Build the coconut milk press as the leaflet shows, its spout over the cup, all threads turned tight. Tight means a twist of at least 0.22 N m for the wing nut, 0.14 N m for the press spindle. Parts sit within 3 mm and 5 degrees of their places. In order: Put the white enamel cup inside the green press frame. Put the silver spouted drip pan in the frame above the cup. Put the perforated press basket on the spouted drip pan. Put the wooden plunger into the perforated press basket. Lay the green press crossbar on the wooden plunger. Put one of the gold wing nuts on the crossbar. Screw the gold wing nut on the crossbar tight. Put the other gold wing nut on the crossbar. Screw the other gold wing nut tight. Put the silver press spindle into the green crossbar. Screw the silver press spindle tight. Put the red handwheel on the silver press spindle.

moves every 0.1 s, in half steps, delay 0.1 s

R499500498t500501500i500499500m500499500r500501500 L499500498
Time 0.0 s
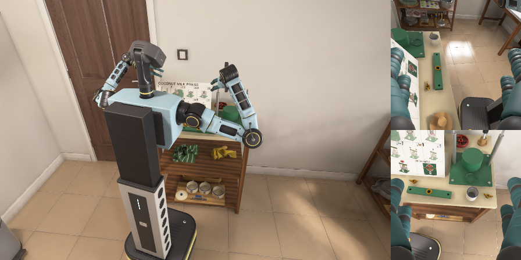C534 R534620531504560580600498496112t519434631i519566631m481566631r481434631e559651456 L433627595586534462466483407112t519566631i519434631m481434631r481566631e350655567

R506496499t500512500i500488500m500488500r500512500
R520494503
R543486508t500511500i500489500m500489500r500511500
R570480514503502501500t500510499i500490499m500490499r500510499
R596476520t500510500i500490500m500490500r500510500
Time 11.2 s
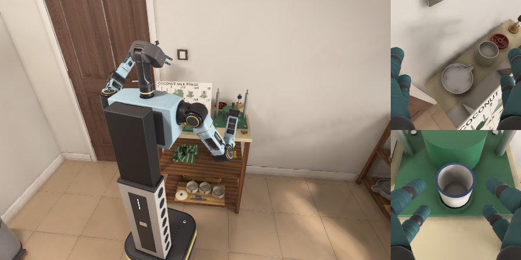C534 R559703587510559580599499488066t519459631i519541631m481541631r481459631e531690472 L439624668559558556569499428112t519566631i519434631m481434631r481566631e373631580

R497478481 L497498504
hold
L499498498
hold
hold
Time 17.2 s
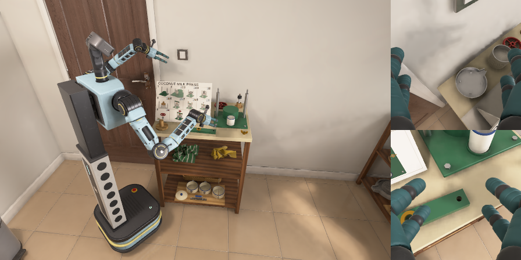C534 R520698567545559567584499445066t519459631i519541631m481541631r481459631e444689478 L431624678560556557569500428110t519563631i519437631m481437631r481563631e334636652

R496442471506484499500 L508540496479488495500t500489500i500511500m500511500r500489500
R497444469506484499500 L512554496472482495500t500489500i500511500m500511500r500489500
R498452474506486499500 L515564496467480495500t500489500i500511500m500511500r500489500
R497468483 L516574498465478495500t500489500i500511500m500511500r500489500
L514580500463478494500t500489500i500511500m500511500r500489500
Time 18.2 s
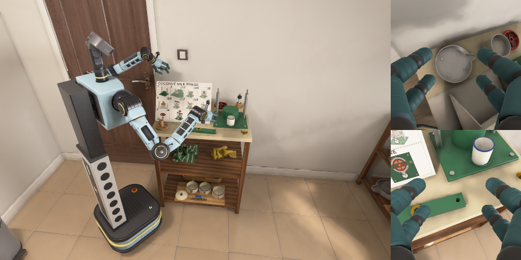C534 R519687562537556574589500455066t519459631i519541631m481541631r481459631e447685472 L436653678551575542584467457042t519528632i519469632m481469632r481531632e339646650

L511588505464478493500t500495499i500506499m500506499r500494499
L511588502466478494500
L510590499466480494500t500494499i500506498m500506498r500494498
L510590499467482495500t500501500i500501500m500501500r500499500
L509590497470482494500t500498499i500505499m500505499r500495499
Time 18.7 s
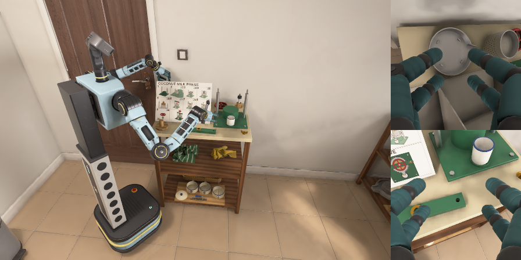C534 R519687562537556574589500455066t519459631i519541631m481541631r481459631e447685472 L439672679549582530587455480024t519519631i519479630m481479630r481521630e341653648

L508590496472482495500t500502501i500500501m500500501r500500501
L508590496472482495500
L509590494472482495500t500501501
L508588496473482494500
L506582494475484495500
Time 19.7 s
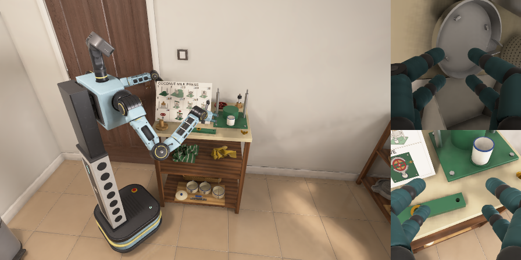C534 R519687562537556574589500455066t519459631i519541631m481541631r481459631e447685472 L443704678550586511584449516025t519521631i519480631m481480631r481520631e344664643

hold
L498500499
hold
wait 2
L498504499
L498512499
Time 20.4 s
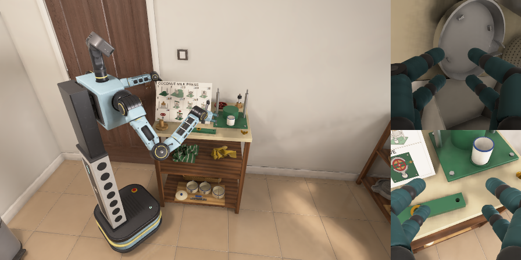C534 R519687562537556574589500455066t519459631i519541631m481541631r481459631e447685472 L443705677551586510584448517025t519521631i519480631m481480631r481520631e344664643

L498528499
L498538499500502500500
L497550501
L496554499t500498500i500501500m500501500r500499500
L496550499500500500500t500495499i500507498m500507498r500493498
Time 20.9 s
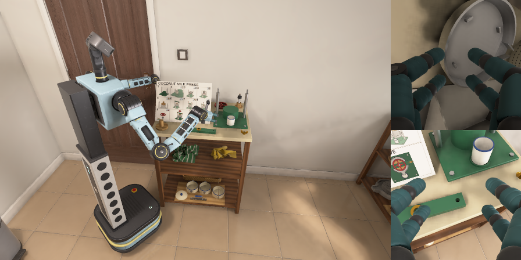C534 R519687562537556574589500455066t519459631i519541631m481541631r481459631e447685472 L443713678551586510584449516024t519521631i519480631m481480631r481520631e345666641

L497542498t500495500i500505500m500505500r500495500
L498528499t500495500i500505500m500505500r500495500
L498518499t500496501i500503501m500503501r500497501
L498508499t500497500i500502500m500502500r500498500
Lt500493497i500510496m500510496r500490496
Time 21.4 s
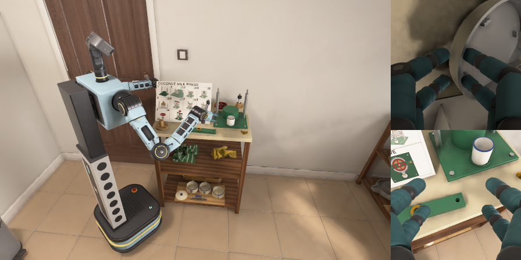C534 R519687562537556574589500455066t519459631i519541631m481541631r481459631e447685472 L443720678550586510584449516011t519514632i519486631m481486631r481514631e346668640

Lt500498500i500501500m500501500r500499500
Lt500494498i500508497m500508497r500492497
Lt500490495i500514493m500514493r500485493
Lt500483491i500525486m500525486r500474486
Lt500484491i500524486m500524486r500475485
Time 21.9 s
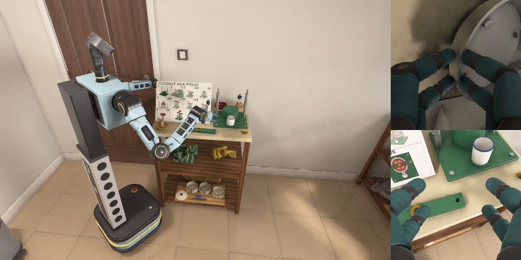C534 R519687562537556574589500455066t519459631i519541631m481541631r481459631e447685472 L443720677550586510584449516000t519508629i519494628m481493628r481508629e346668640

Lt500484492m500524486
Lt500482490i500525484m500525484r500473482
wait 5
L498496499
hold
hold
L498490499
L497482498
L497466498
L498448499
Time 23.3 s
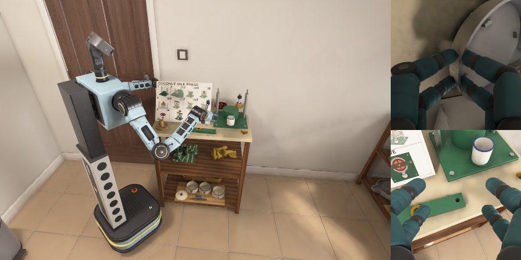C534 R519687562537556574589500455066t519459631i519541631m481541631r481459631e447685472 L443718678550586510585449517000t518508629i519494628m481493628r481508629e345667640

L501424496
L506402494499502497500e505478511
L511382491499504497500
L515366488
L519356486501506498500
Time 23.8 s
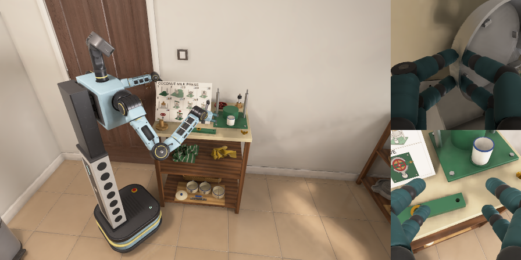C534 R519687562537556574589500455066t519459631i519541631m481541631r481459631e447685472 L444701677550586509584449516000t518508629i519494628m481493628r481508629e346662643

L521350483501506498500
L521348483501508498500
L524346482501508498500
L524346482499508497500
L521348483499506497500
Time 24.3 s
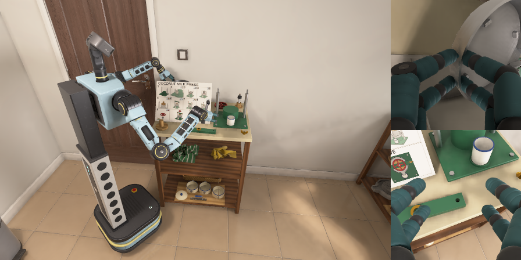C534 R519687562537556574589500455066t519459631i519541631m481541631r481459631e447685472 L449671674551586507585449511000t518508629i519494628m481493628r481508629e355649646

L519350482499506497500
L512354482501508498500
L493372481501510498500
L467394478501514498500i500524485r500472481
L432426476501518498500e469490513
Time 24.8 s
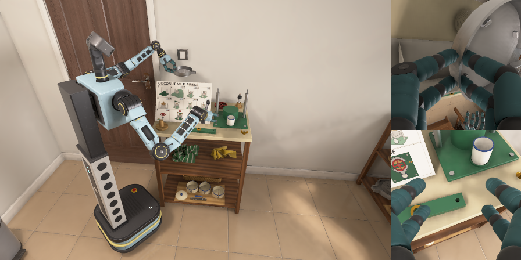C534 R520687562537556574589500455066t519459631i519541631m481541631r481459631e447685472 L452642670551586504586449507000t518508629i519494628m481493628r481508629e362634645

Re500504507 L400454474499522497500
L374478473499526497500e414532531
L358494472498528499500e384528533
L350500469500530500500e366516528
L349504466499532502500e358508518
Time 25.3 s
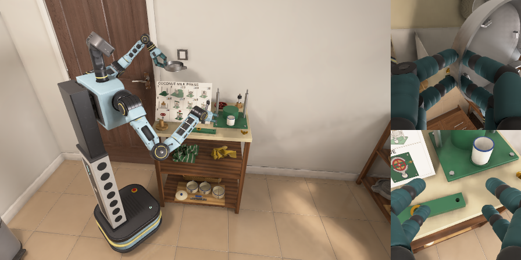C534 R519687562537556574589500455066t519459631i519541631m481541631r481459631e447686473 L430634664552585496585448492000t518508629i519494628m481493628r481507629e343638651

L348504465499532502500
L348504465497532501500
L349504466497532501500
L351506467497532501500
L361518470499528502500
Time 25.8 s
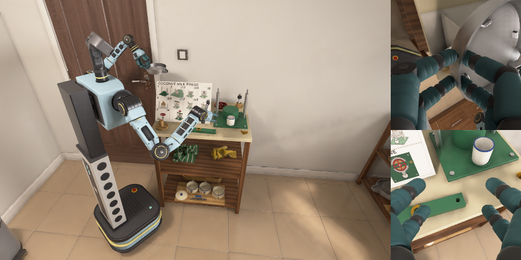C534 R519687562537556574589500455066t519459631i519541631m481541631r481459631e447686473 L400635657550585486581448474000t518508629i519494628m481493628r481507629e314639649

L377534475499526502500
L402562480499520502500
L427588487498516503500
L448614494499510502500
L463632502499506502500
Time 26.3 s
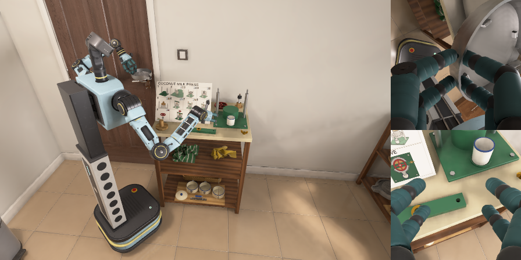C534 R519686562537556574589500455066t519459631i519541631m481541631r481459631e447686473 L378647653546586478577448461000t518508629i519494628m481493628r481508629e286623634

L471642507498504499500
L474646509
L476636508500502500500
L477620506500502500500
L482592502
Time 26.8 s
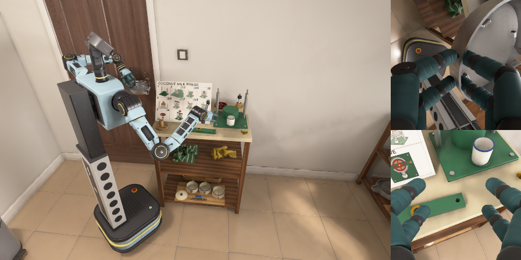C534 R519687562537556574589500455066t519459631i519541631m481541631r481459631e447686473 L373675655546586476575448460000t518508629i519494628m481493628r481508629e283618630

L486566500500502500500
L491536499
hold
L497502498501500498500
hold
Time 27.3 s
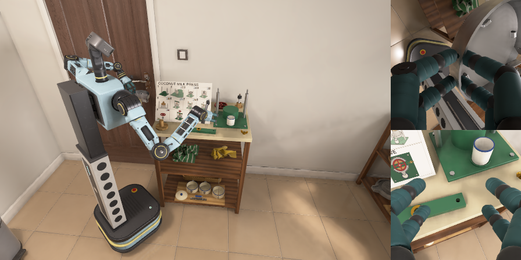C534 R519687562537556574589500455066t519459631i519541631m481541631r481459631e447686473 L371686655545586475575449459000t518508629i519494628m481493628r481508629e283619630

L499498497
hold
R499496497 L499494497
R499486497e500486500 L499482497i499523486r499472480e499490502
R499468497e500468500 L498466499e499474502
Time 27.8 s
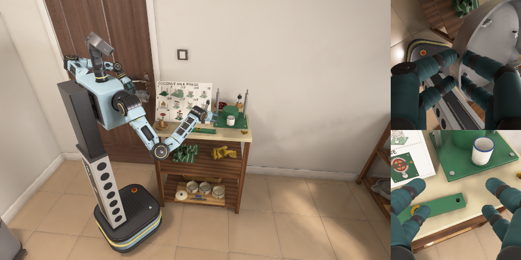C534 R519686562537556574589500455066t519459631i519541631m481541631r481459631e447685473 L371686655545586476575449458000t518508629i519494628m481493628r481508629e283618630

R499450497e502452501 L498450499e499458502
R499438497e504444501 L499436497e500448500
R498436499e504444501 L499434497e500446500
R498440499e503444502 L499436497e500446500
R499442497e502444501 L499440497e500446500
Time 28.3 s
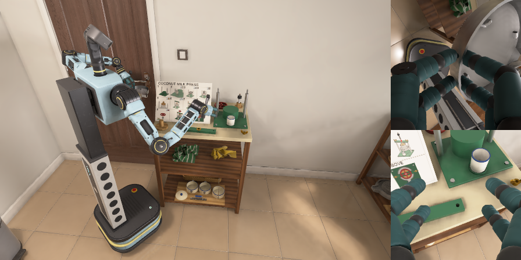C534 R519674562537556574589500455066t519459631i519541631m481541631r481459631e448674473 L371674655545586476575449458000t518508629i519494628m481493628r481508629e283608630

R499442497e502444501 L498440499e500444500
R499444497e500446500 L498444499e500446500
R498446496e500446500 L497444498e500446500
R498446496e500446500 L498444496e500448500
R499450497e497448501 L499448497e502448501
